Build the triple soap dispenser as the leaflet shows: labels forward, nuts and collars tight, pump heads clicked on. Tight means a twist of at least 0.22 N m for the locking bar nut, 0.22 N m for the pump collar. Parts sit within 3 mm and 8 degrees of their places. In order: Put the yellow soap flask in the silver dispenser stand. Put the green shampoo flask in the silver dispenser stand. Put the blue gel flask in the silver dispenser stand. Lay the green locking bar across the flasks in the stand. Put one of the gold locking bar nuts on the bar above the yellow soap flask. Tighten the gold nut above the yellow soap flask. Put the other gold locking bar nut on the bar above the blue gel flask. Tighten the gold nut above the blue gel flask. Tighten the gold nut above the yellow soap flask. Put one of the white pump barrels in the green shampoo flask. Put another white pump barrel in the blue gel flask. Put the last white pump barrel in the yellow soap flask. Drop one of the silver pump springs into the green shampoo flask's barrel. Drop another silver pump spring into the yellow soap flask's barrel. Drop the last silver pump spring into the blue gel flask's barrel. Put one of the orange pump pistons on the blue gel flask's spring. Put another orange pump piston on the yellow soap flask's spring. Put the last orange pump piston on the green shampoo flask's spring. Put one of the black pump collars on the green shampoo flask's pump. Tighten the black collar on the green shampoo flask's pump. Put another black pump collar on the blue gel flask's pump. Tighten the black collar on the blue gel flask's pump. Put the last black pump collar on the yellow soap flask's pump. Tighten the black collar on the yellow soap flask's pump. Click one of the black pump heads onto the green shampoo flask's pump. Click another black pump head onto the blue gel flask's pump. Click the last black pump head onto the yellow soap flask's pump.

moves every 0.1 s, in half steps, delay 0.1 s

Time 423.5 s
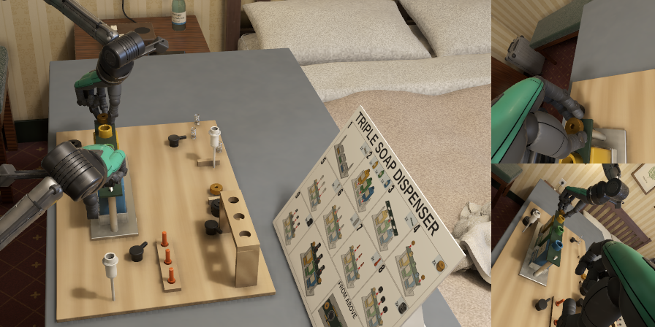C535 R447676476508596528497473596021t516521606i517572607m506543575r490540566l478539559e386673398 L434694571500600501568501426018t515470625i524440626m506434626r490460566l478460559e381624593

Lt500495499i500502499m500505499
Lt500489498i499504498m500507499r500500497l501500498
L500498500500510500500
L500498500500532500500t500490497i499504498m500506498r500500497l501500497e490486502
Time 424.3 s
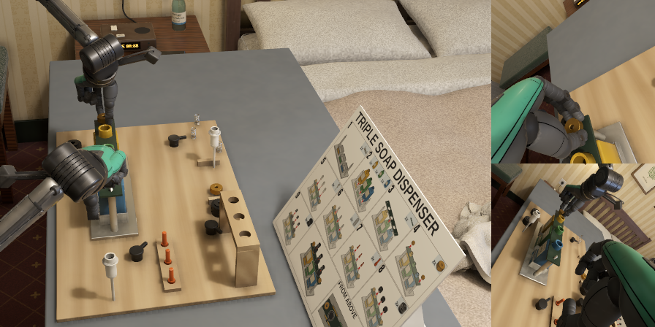C535 R447676476507596528497473596021t516521606i517572607m506543575r490540566l478539559e386673398 L434694571501600500525500403013t517469624i523444624m506436625r490460561l479460555e378621595

L496498500500606500500t498486495i499503499m500508497l500499498e452498567
L496498500500606500500r500499498l500499498
L495498502501606498500t494488496l500499498e440528591
L494498504499606497500t492488496r499499498l500499498e436552598
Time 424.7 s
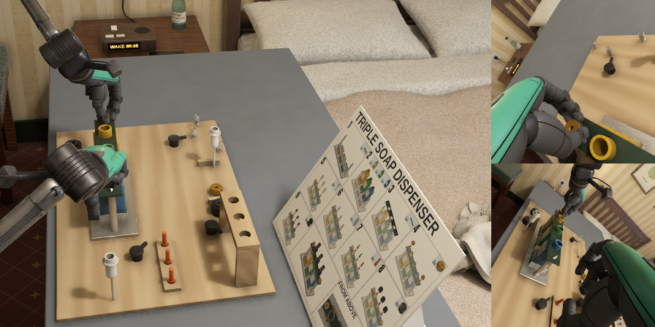C535 R447676476507596528497472596021t516521606i517572607m506543575r490540566l478539559e386673398 L434694570500600500449500414010t521466624i523445624m506438624r491459558l479459553e368619608

L493498505499606497500m500505498r499499499
L494498508499606497500
L495498511501604498500t490488496r500498499e425552567
L496498512500602500500
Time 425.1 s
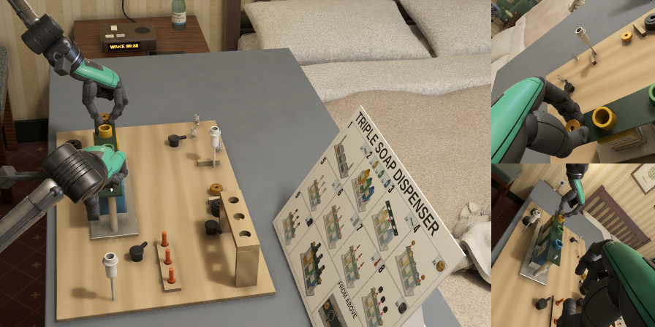C535 R447676476507596528497472596021t516521606i517572607m506543575r490540566l478539559e386673398 L433694568500600499403500474010t521466624i523444624m506438624r490458557l478458551e354630626

L500498513498598499500t495488496i499504499
L501498516497594496500
L503498515497588496500
L505498516498576499500
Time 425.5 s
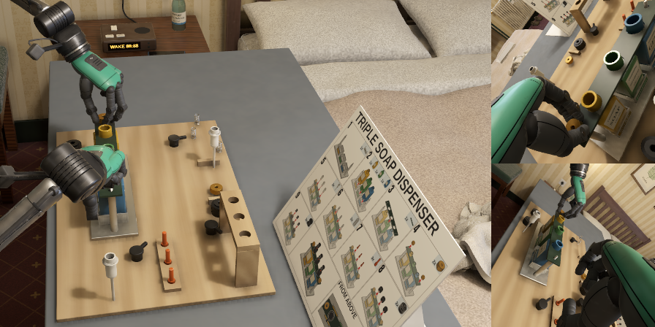C535 R446676476508596528497472596021t516521606i517572607m506543575r490540566l478539559e386673398 L432694568500600499410500543009t523464623i523443625m506437625r490457556l478458551e345640634

L506498514498562499500
L506498514498538499500
hold
L507500513500502500500
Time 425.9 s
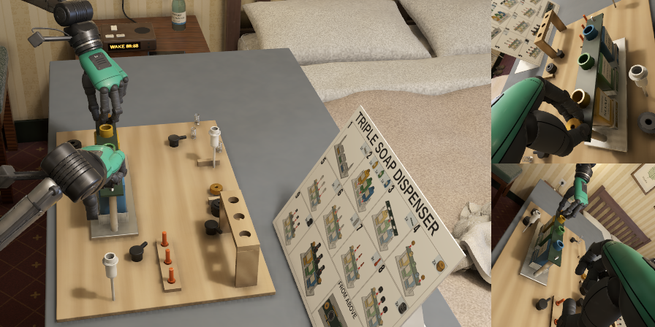C535 R446676476508596528497472596021t516521606i517572607m506543575r490540566l478539559e386673398 L432694569500600498433501574009t524463623i523442625m506437625r490457556l478458551e347645635

hold
hold
L501502503500500500500
hold
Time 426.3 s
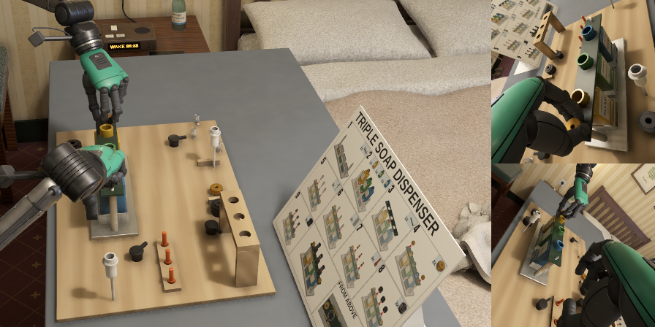C535 R446676476508596528497472596021t516521606i517572607m506543575r490540566l478539559e386673398 L432694569500600499433501574009t524463623i523442625m506437625r490457556l478458551e347645635

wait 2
Lt494491497
Lt494493498i500502499m500504499r500500501l500500501
Lt492501500i500496500m500499500r500503503
Lt492509501i500490501m500495501r500503506l501502505
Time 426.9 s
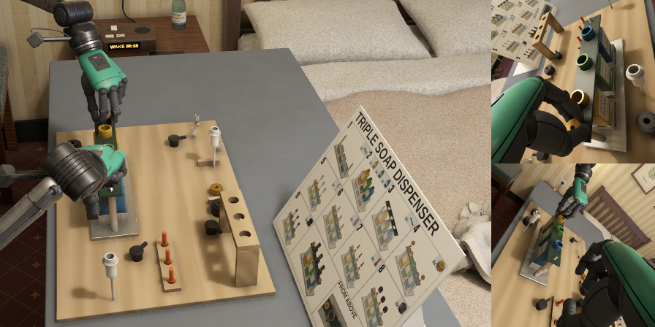C535 R446676476508596528497473596021t516521606i517572607m506543575r490540566l478539559e386673398 L432694568500600499434501575009t524464623i523443625m506438625r490457557l478458552e347645635

Lt491510501i500489501m500494501r500501505l500502504
Lt491509500r500500504l500501503
Lt494505500m500498500l500500502
Lt499501500r500500502
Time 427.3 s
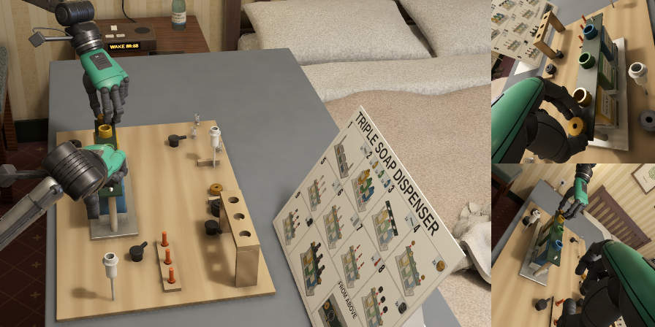C535 R447676477507596528497473596021t516521606i517572607m506543575r490540566l478539559e386673398 L432694569500600499433501574028t514475624i523432626m506432626r490460563l478460556e347645635

Lt501499500r500500502l501500502
Lr500500502
Lr500500502l500500502
hold
L500498500
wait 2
Ll501501500
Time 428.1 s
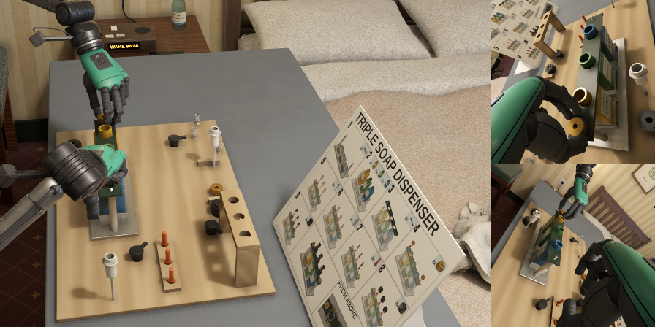C535 R447676476507596528497473596021t516521606i517572607m506543575r490540566l478539559e386673398 L432694569500600499433501574028t515475624i523432626m506431625r490460566l478460559e347645635

L500498500500496500500
L503494504500474500500
L503490508500450500500
L501490507500430500500
L499492502500416500500e496468491
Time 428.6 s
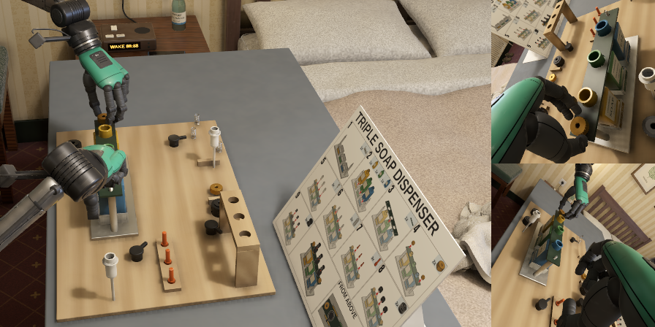C535 R447676476507596528497473596021t516521606i517572607m506543575r490540566l478539559e386673398 L433693570500600498421501561028t515475624i523432626m506431625r490460566l479461559e345644635

L499496497500408500500e512456481
L501498498502402501500
L501498498502398501500
L503498499502394501500e565442444
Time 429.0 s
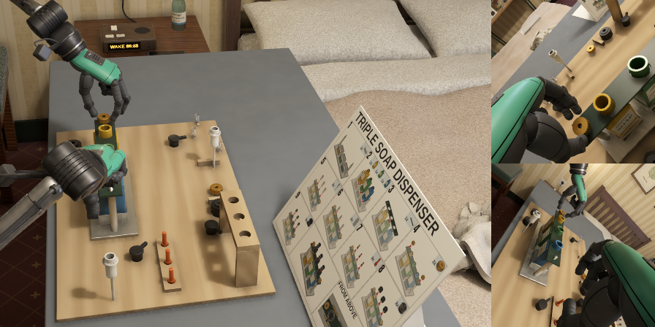C535 R447676476508596528497473596021t516521606i517572607m506543575r490540566l478539559e386673398 L433692571500600498400500500028t515475624i523432626m506431625r490460566l479461559e347636632

L502498501502394501500
L500500500502394501500e576452422
L501502498502394501500
L502502501503392504500t501498500
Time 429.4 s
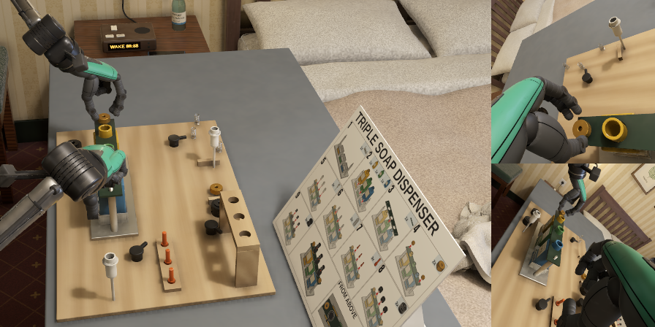C535 R447676476507596527497473596021t516521606i517572607m506543575r490540566l478539559e386673398 L433692571502600498428500431029t514476624i523432626m506431625r490460566l479461559e361626620

L500502500503392504500e566492424
L500500500501394503500
L499502502501394503500e546498432
L499504502501394503500t501498500e536490431
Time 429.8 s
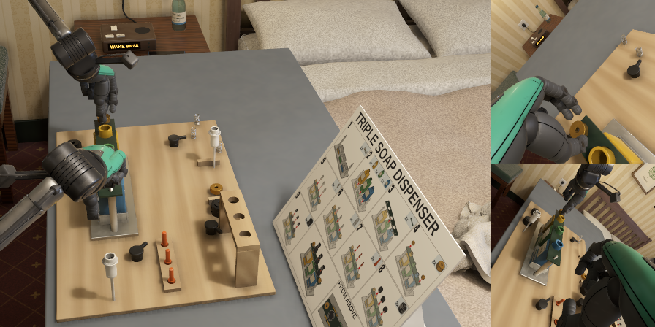C535 R447676476507596527497473596021t516521606i517572607m506543575r490540566l478539559e386673398 L434692571502600500498501400028t515475624i523432626m506431625r490460566l479461559e374624605

L500506500501406503500e528494442
L500508500499426502500i500502500m500501500
L497508501499452502500t500501500i500506500m500505500
Lt499501500i500506500m500505500
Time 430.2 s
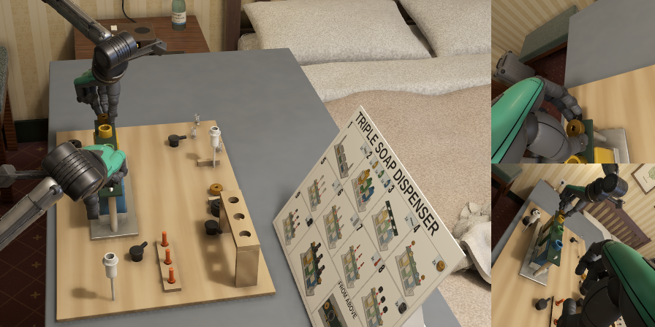C535 R447676476508596528497473596021t516521606i517572607m506543575r490540566l478539559e386673398 L434694571500600502561501421026t516473624i523432626m506432625r490460566l479461559e381624594

L500500500500496500500i500507500m500505500
Li500507500m500505500
Li500507500m500501500
Li500507499
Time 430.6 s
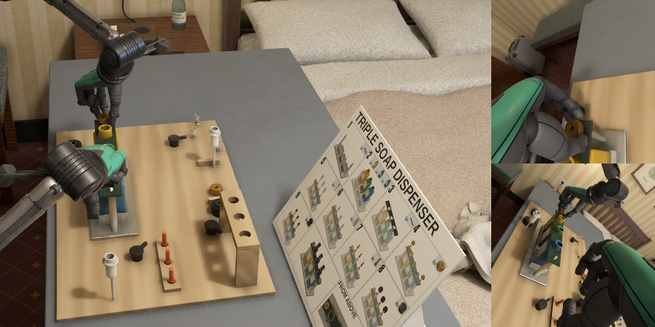C535 R447676476507596528497473596021t516521606i517572607m506543575r490540566l478539559e386673398 L433694572500600502568501427021t515474624i523440626m506437626r490460566l479461559e382625594

Li500507499
Lt500495499i500503498m500505498
Lt501490498i499504498m500507498r500500497l500499498
Lt501485496i498505497m499509496l501500497
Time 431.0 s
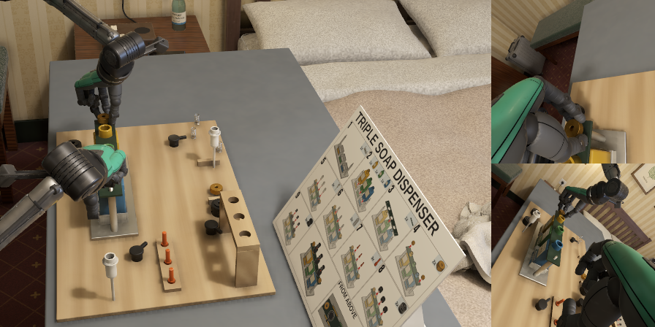C535 R447676477507596528497473596021t516521606i517572607m506543575r490540566l478539559e386673398 L433694572500600502568501427017t515473624i524447626m507437626r490460566l479461559e382625594

Lr500500497l501500497
Lt501492498i499504499m499508497r500500497l501500498
L498498499500514500500t501491498m500509497r500500497l500500498
L499498497500538500500t501489498i499504499r500500497l500500498
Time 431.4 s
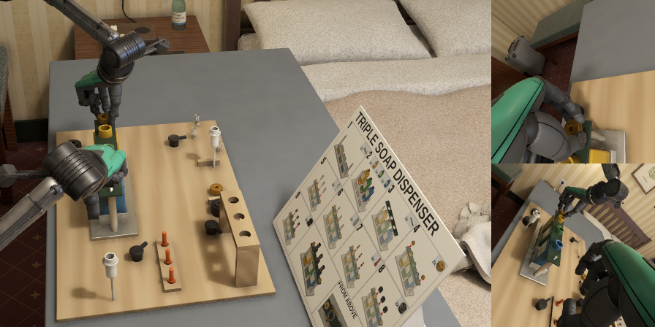C535 R447676477507596528497473596021t516521606i517572607m506543575r490540566l478539559e386673398 L434695572500600502568501427013t515471624i523447624m506437625r490460562l479461556e382625594

L499498497500566500500t500487497i499505498m500510497r500500497l500500498e477478513
L499498497498588499500l500499498
L496498498498602499500t498487496i499506498m500510496r500499498l500499498e457474541
L496498498500606500500t497487496
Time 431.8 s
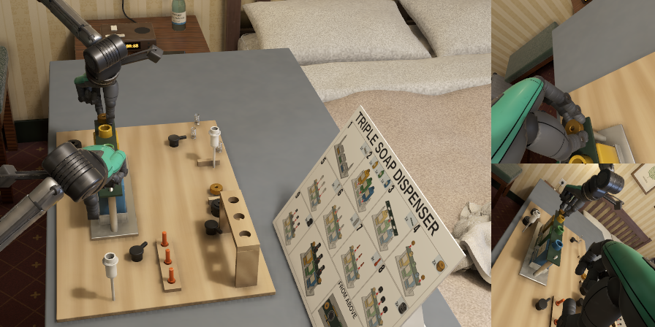C535 R447676476507596528497473596021t516521606i517572607m506543575r490540566l478539559e386673398 L434694571500600501531501405012t517470624i524448625m506438626r490460559l479460553e378622597

L496498500501608498500
L496498500501608498500t495486496i498505498r499499498l500499499e444514582
L495498502500606500500
L494498504500606500500
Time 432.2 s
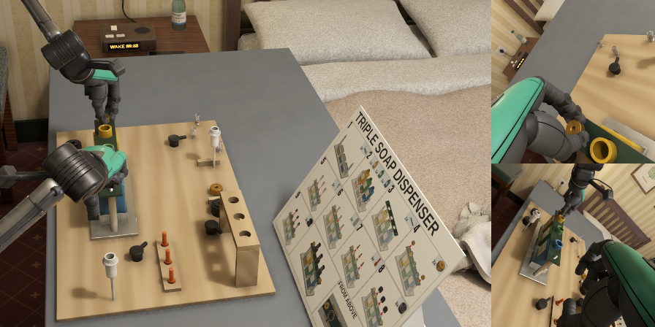C535 R447676476507596528497472596021t516521606i517572607m506543575r490540566l478539559e386673398 L434694570501600500455500411012t518471624i524448625m506439626r490459557l479460552e367621610

L493498505501606498500t494486496m500508497r500498499l500499499e426558592
L492498507499606497500
L493498510498606499500
L496498512501604498500
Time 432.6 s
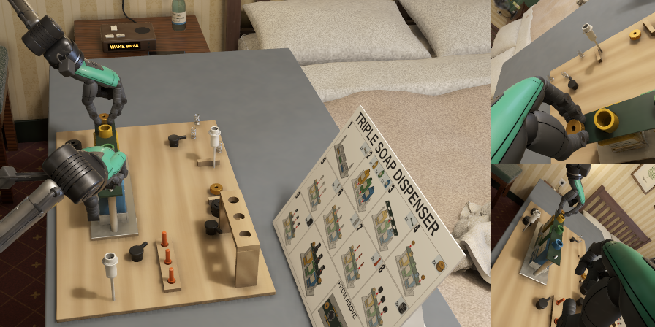C535 R447676476507596528497472596021t516521606i517572607m506543575r490540566l478539559e386673398 L433694569500600499405500467012t518471624i524447625m507439626r490457556l478458551e354631627

L497498514501600498500t492487496i498506498e455548535
L499498515499596497500e471534521
L501500516498588499500t498487496i498508497e493540514
L503500515498574499500e506540510
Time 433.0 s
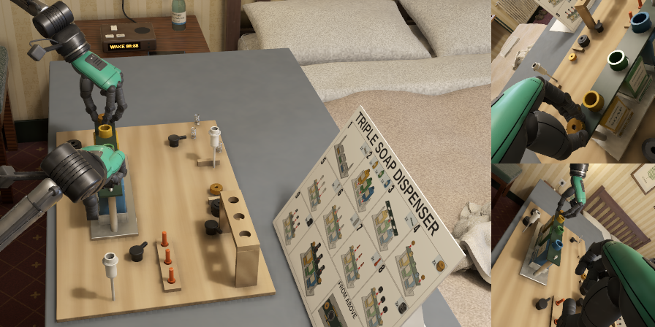C535 R446676476508596528497472596021t516521606i517572607m506543575r490540566l478539559e386673398 L432694569499600499408500539013t517470624i524445626m507437627r490457556l478458550e345640634

L505500516498556499500
L506500514499532497500
hold
hold
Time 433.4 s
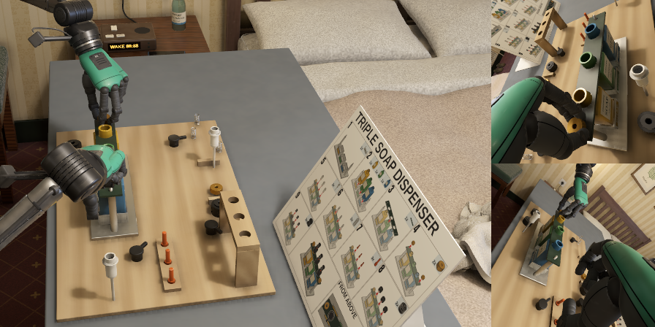C535 R446676476508596528496472596021t516521606i517572607m506543575r490540566l478539559e386672398 L432694569499600499432500573013t521469624i526444626m507437627r490457556l478458550e347646635

hold
L501500503500500500500t495489497i496510496m499511495
hold
hold
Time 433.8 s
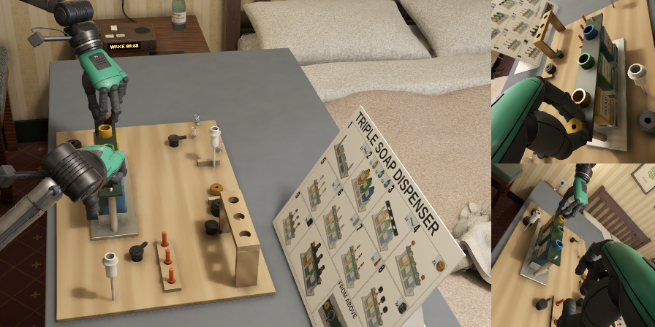C535 R447676476507596528497473596021t516521606i517572607m506543575r490540566l478539559e386672398 L432694569500600499433501574013t519469624i524445626m506438626r490457556l478458550e347646636

hold
L500500500500500500500
hold
L501500503
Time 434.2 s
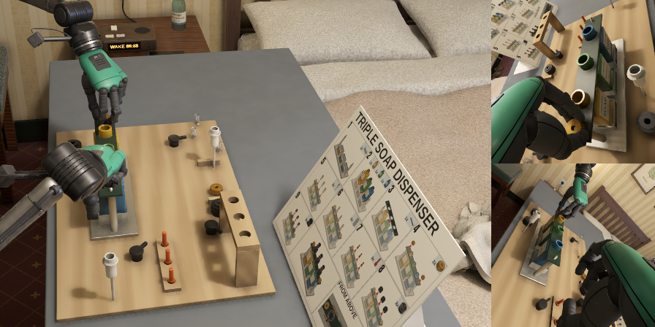C535 R447676476507596528497473596021t516521606i517572607m506543575r490540566l478539559e386672398 L432694568500600499433501574013t518470624i523446625m506438626r490457556l478458550e347646635

hold
L500500500
hold
hold
hold
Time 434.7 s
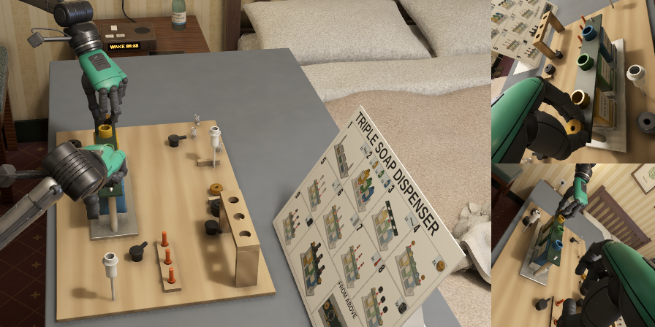C535 R447676476507596528497473596021t516521606i517572607m506543575r490540566l478539559e386672398 L432694568500600499433501574013t517470624i523446625m506438626r490457556l478458550e347646635

Lm500509496
Lt499494499i499503499m500504499
Lt500501500i500499500m500500501
Lm500499500
Lt500501500i500498500m500499499
Lt500502500i500498500m500498499
Lt500503500i500497500m500497500
Lt499506500i501488500m500494500r500501502l500501501
Lt498504499i500485499m500496499r500502506l501502505
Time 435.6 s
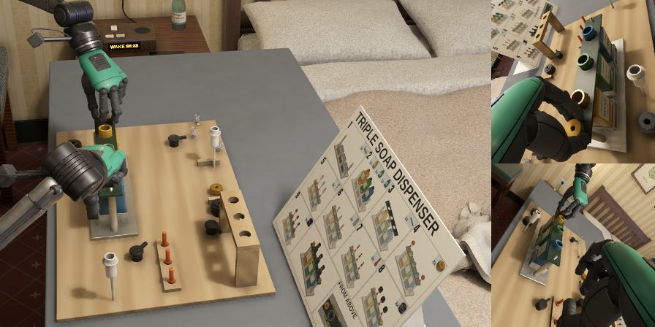C535 R447676476507596528497473596021t516521606i517572607m506543575r490540566l478539559e386672398 L432694568500600499433501574021t517474625i524442626m506434626r490457556l478458550e347646635

Lt498500499i500490499m500498499r500502504l500502504
Lt498498500r500503504l501501506
L503496504500484500500t499498500i500496501r500502504
L505492512500460500500l501501504
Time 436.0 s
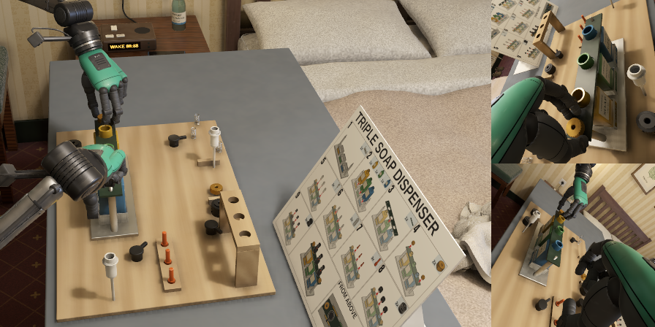C535 R447676477507596528497473596021t516521606i517572607m506543575r490540566l478539559e386672398 L432694569500600498432501573029t515476624i523433624m506431625r490460561l478460557e347646635

L505490512502436501500t500499500i500498501m500501500l500500502
L502492505502420501500i500501500r500500502l500500501
L502494501500410500500i500502500r500499501e506464488
L501498498500404500500r500499501
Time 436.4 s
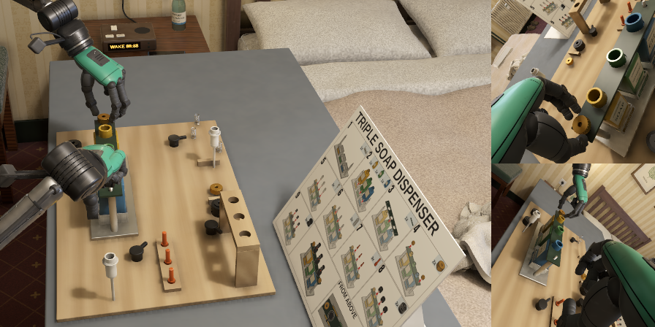C535 R447676476507596528497473596021t516521606i517572607m506543575r490540566l478539559e386672398 L433693571500600498405500533029t515475624i523430625m506432625r490461565l479461559e344644636

L501498498502400501500r500499501
L502500501502396501500e563450452
L502500501502394501500
L502500501504394502500e577450429
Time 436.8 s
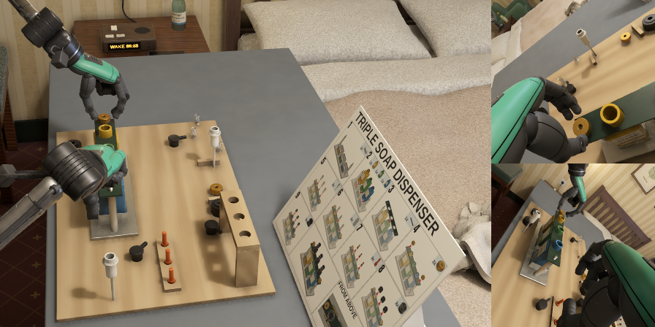C535 R447676476507596527497473596021t516521606i517572607m506543575r490540566l478539559e386672398 L433693571501600498408500461028t515475624i523432625m506432625r490460566l479461559e352635629

L501500498504394502500
L501500498504394502500
L502502501502394501500t501497500e568488425
L501502503501394503500t501497500e555482423
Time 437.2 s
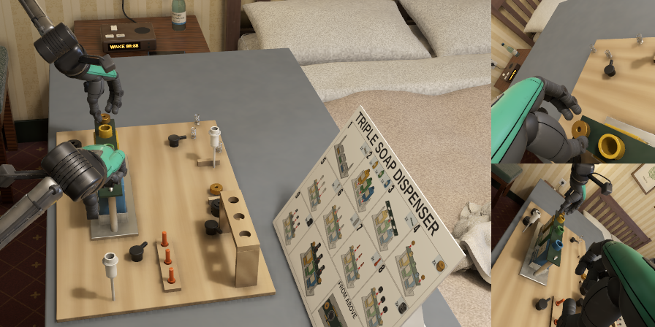C535 R447676476508596528497473596021t516521606i517572607m506543575r490540566l478539559e386672398 L433693571502600499462500408029t514476624i523432625m506432625r490460566l479461559e368627615

L499500502501394503500e545478422
L499500502501394503500e539482424
L500506500501400503500t501496499e532494438
L500508500501416503500e526502453
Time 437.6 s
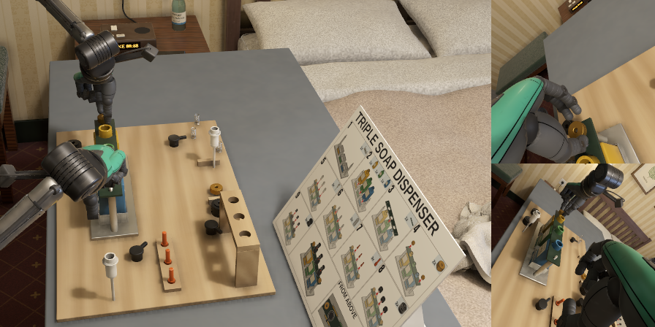C535 R447676476508596528497473596021t516521606i517572607m506543575r490540566l478539559e386672398 L434693572501600501537501407028t515475625i523432625m506432625r490460566l479461559e377624600

L499508502501440503500t500498500i500503500m500504500e517508475
L499504502500470500500t500501500i500504500m500505500
Li500504500m500505500
L498500499i500504500m500502500
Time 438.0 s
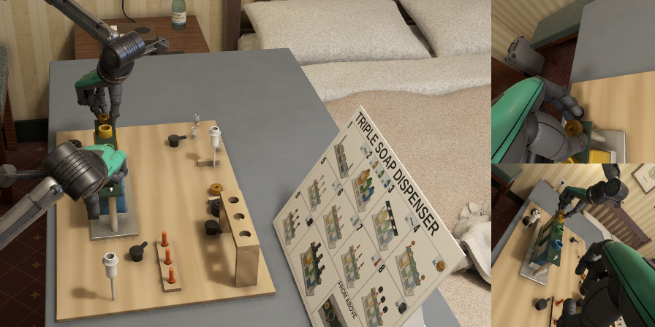C535 R447676476507596528497473596021t516521606i517572607m506543575r490540566l478539559e386672398 L434695572500600502568501427023t515473624i523435625m506435625r490460566l479461559e381624593

Li500504500m500499500
Li500504500
Li500504500
Li500504500
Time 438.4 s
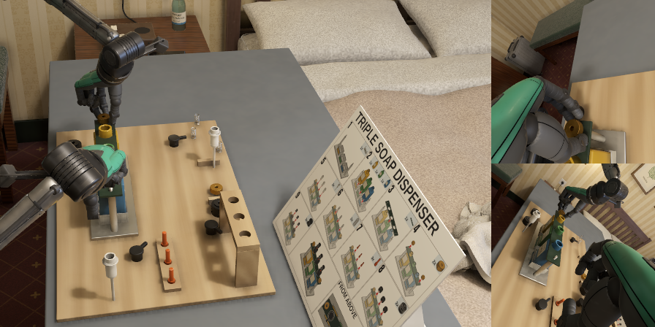C535 R447676476507596528497473596021t516521606i517572607m506543575r490540566l478539559e386672398 L434695572500600502568501427022t515474624i523439625m506435626r490460566l479461559e381625593

Li500505500m500501500
Li500505500
Li500505500
Li500505500
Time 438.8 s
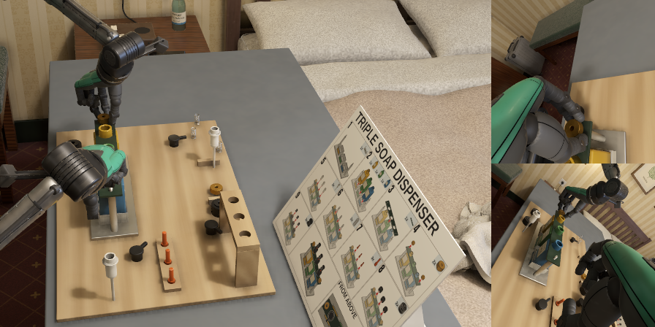C535 R447676476507596528497473596021t516521606i517572607m506543575r490540566l478539559e386672398 L434695572500600502568501426019t515474624i524445625m506435626r490460566l479461559e381625593

Lt500497500i500501499m500503499
Lt500492498i499502498m500505498r500500498l500500499
Lt501487497i499504497m500507497r500500497l501500497
Lt500491498i499503499m500505498
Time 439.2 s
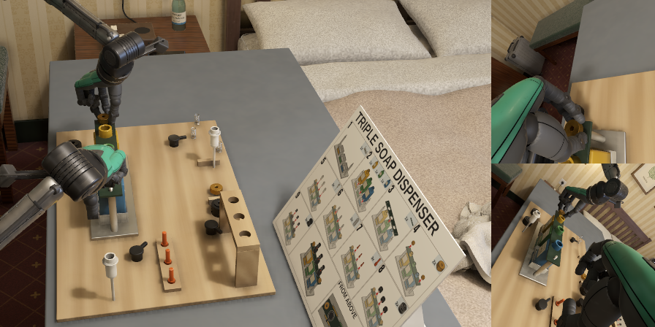C535 R447676476507596528497473596021t516521606i517572607m506543575r490540566l478539559e386672398 L434695572500600502568501426014t516471624i523447624m506436625r490460565l479461559e381625593

L498498499500506500500m500506498r500500497l501499497
L498498499500528500500i499503499r500500497
L498498499500554500500t500491498i499504499m499507498r500500497l500500498
L497498496500580500500t500490498r500500497l500500498
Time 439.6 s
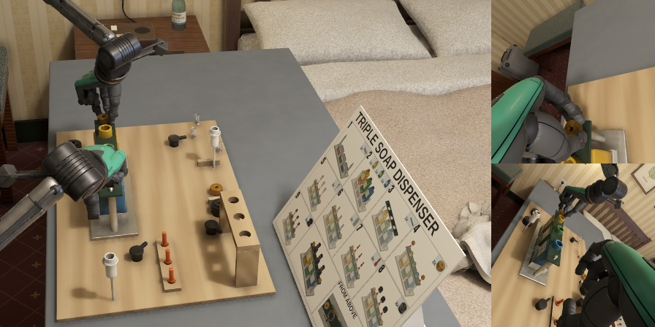C535 R447676476507596528497473596021t516521606i517572607m506543575r490540566l478539559e386672398 L434695572500600502557501418012t517470624i523448624m507438625r490460561l479460555e381624594

L497498496500598500500t498488497i499505498m499506498l500500498e461472532
L495498497500606500500i499506498r500499497l500499498
L492498498500608500500t494490497l500499498
L492500498500608500500t492491497i499503499
